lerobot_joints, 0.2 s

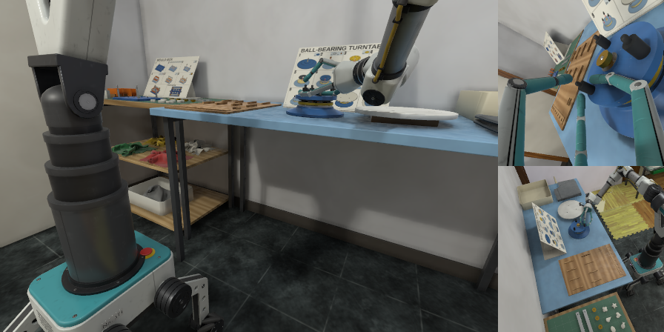R joints 113 88 -147 98 16 51 -136, 558 -336 872, 50 85 -18, -8 -17 -98, 32, tips 0 -23 199, 18 12 200, -20 12 201. Torso joints 248. Base. Camera -246 -604 879, 81 49 -33, 52 -85 2
{"j1.pos": 113.3, "j2.pos": 87.7, "j3.pos": -146.7, "j4.pos": 97.9, "j5.pos": 16.0, "j6.pos": 51.1, "j7.pos": -135.8, "grip.pos": 19, "thumb_x.pos": 0.0, "thumb_y.pos": -22.8, "thumb_z.pos": 198.9, "index_x.pos": 18.0, "index_y.pos": 12.0, "index_z.pos": 199.8, "middle_x.pos": -20.2, "middle_y.pos": 11.8, "middle_z.pos": 200.5, "t1.pos": 248.4, "forward.pos": 0.0, "left.pos": 0.0, "turn_left.pos": 0.0}

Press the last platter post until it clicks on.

{"j1.pos": 113.3, "j2.pos": 87.7, "j3.pos": -146.8, "j4.pos": 97.9, "j5.pos": 16.0, "j6.pos": 51.1, "j7.pos": -135.8, "grip.pos": 18, "thumb_x.pos": 0.0, "thumb_y.pos": -21.9, "thumb_z.pos": 199.9, "index_x.pos": 19.5, "index_y.pos": 12.0, "index_z.pos": 199.8, "middle_x.pos": -19.7, "middle_y.pos": 11.4, "middle_z.pos": 199.6, "t1.pos": 248.4, "forward.pos": 0.1, "left.pos": 0.1, "turn_left.pos": 0.0}
